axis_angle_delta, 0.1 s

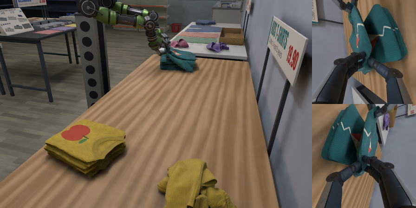R 389 -60 132, 62 56 -55, 44 32 84, 0, tips 0 -12 144, 12 3 146, -12 0 146. L 389 102 131, 62 -56 -55, -44 33 -83, 0, tips 0 14 144, 12 -3 147, -12 -2 145. Base. Camera 412 -1583 504, -5 89 -45, 100 6 0

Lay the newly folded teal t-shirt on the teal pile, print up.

right position: -1.0 -0.1 -1.4; rotation: -0.80 -0.41 0.44 1.1; thumb: 0.0 3.1 -1.9; index: 0.0 -2.5 -1.6; middle: 0.0 -2.6 -1.6
left position: -0.9 0.1 -1.4; rotation: 0.74 -0.47 -0.48 0.9; thumb: 0.0 -3.0 -1.8; index: 0.0 2.6 -1.6; middle: 0.0 2.3 -1.5
base: 0.0 0.0 0.0
